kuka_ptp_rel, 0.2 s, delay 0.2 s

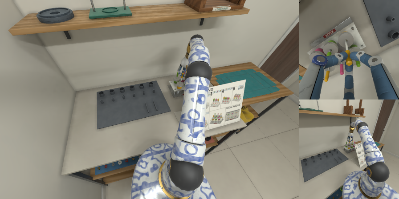R joints 25 53 -3 47 9 74 -59, 643 -267 204, 13 4 -99, 86 50 14, 8, tips 0 -12 145, 9 5 146, -12 7 146. Torso joints 593. Base. Head -14 50. Camera 15 133 763, 62 -15 -77, -23 -97 0

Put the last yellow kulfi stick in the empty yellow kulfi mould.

PTP_REL {A1 0.03, A2 0.51, A3 0.12, A4 1.67, A5 0.03, A6 -2.18, A7 -0.26}
GRIP(0.0)
